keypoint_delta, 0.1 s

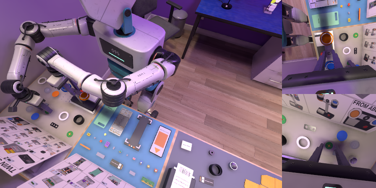R -572 799 339, 0 100 0, -95 0 30, 51. L -355 664 394, 0 100 0, -42 0 -91, 25. Base. Camera 826, 1 87 49, 100 -2 0

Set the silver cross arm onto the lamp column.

R500500500 L500511500504500509496500491 B500500500
